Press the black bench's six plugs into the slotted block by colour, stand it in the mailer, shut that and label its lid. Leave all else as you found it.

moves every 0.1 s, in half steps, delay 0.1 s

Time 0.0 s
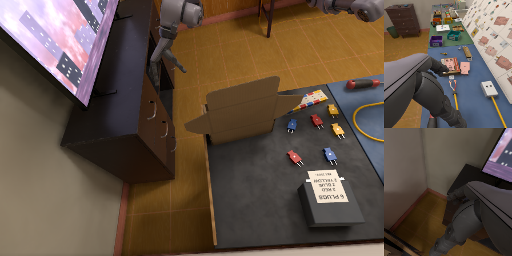C557 R450630396522590463403515481096t515488623i526605624m505606625r484606622l460602603e473624489 L645630376502586449404488476096t515512623i526395624m505394625r484394622l460398603e602618468

hold
Lm500502500
Lm500519499r501511501l500502501
Lm500544485r504542494l505524507
Lm500555462r505563467l511553495
Li500501500m500541456r503551447l512560467
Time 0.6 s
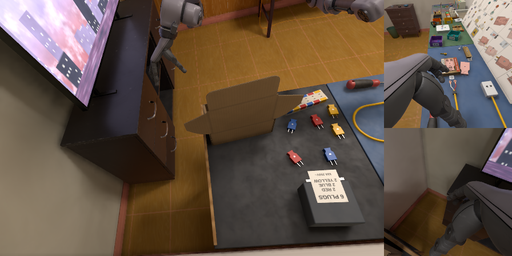C557 R450630396522590463403515481096t515488623i526605624m505606625r484606622l460602603e473624489 L645630376502586449404488476080t515512623i526395624m505439609r488437614l466425610e602618468

Lm500518469r501522457l507538454
Lr500504479l502511466
Li500499500m500501494r500501493l499499485
Lm500500495r500500495l500499493
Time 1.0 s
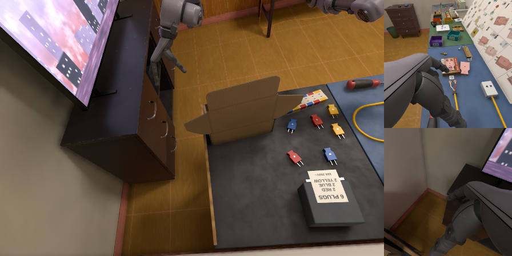C557 R450630396522590463403515481096t515488623i526605624m505606625r484606622l460602603e473624489 L645630376502586449404488476072t515512623i526395624m505457577r489461569l473462563e602618468

B503497500
B510488500
B521476500
B530465500
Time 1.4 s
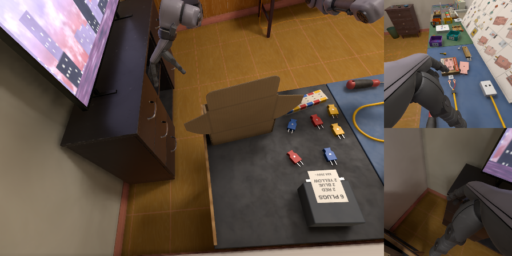C557 R447630392522590463403516481096t515488623i526605624m505606625r484606622l460602603e469624485 L642630373502586449404488476072t515512623i526395625m505456574r489460566l473462559e598618464

B537458500
B540455500
B539456499
B534461499
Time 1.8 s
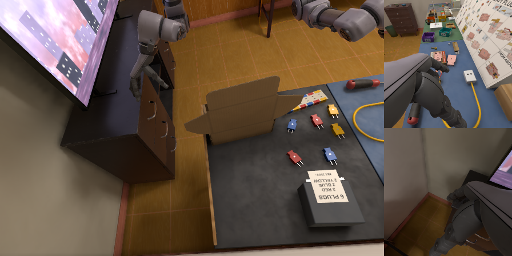C557 R429630375521590463403515481096t515488623i526605624m505606625r484606622l460602603e452624468 L624630355502586449404488476072t515512623i526395625m505456574r489460566l473462559e580618447

B527469500
B518480500
B508491500
hold
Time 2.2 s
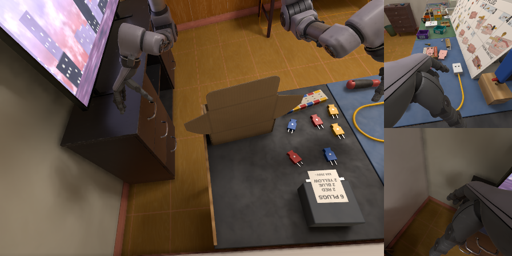C557 R419630365522590463403515481096t515488623i526605624m505606625r484606622l460602603e443624459 L614630346502586449404488476072t515512623i526395625m505456574r489460566l473462559e571618438

hold
hold
hold
hold
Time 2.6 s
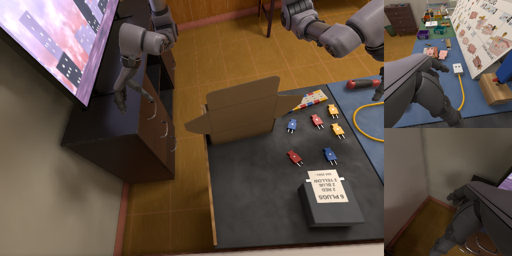C557 R420630366521590463403515481096t515488623i526605624m505606625r484606622l460602603e443624459 L615630346502586449404488476072t515512623i526395625m505456574r489460566l473462559e572618438

hold
hold
R500490500e500490500 L500490500e500490500
R500478500e500478500 L500478500e500478500
R500470500e500470500 L500470500e500470500
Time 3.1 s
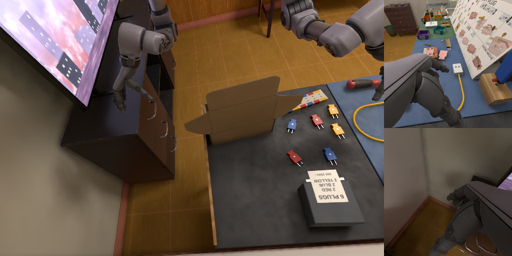C557 R420628366521590463403515481096t515488623i526605624m505606625r484606622l460602603e443622459 L615628347502586449404488476072t515512623i526395625m505456574r489460566l473462559e572616438

R500478500e500476500 L500478500e500476500
hold
hold
R500500500 L500500500
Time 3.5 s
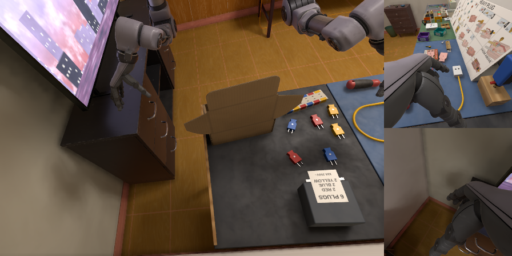C557 R420625366522590463403515481096t515488623i526605624m505606625r484606622l460602603e443619459 L615625346502586449404488476072t515512623i526395625m505456574r489460566l473462559e571613438

hold
hold
R496502494498490502500 L514504502502508498500t500497501i500503501
R494506486494476506500 L528512504504520496500t500494501i499506501
R498512476490456508500 L548522513510540494500t500491501i499509501
